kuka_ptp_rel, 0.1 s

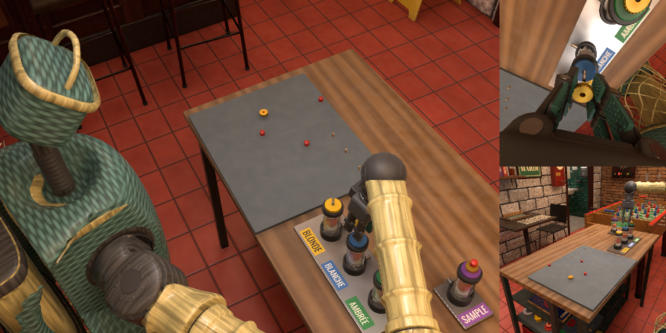R joints 110 77 79 127 -74 -86 -39, 551 -330 1032, 0 18 -98, -100 0 0, 24. Torso joints 625. Base. Camera -52 -791 2124, 37 54 -76, 77 -63 -7

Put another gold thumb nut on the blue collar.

GRIP(14.8)
